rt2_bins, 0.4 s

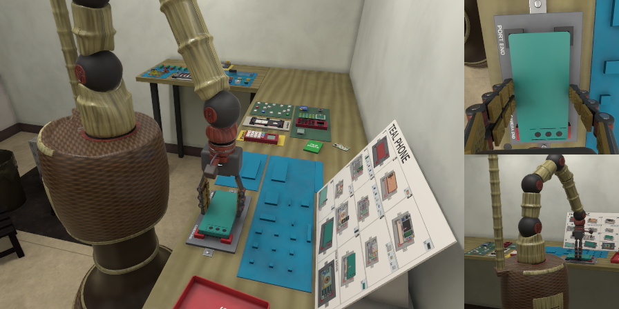R 223 -423 37, 0 0 -100, 74 -67 0, 77. Camera -65 -991 577, 42 75 -51, 88 -48 2

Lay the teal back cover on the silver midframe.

0 128 128 129 128 128 128 76
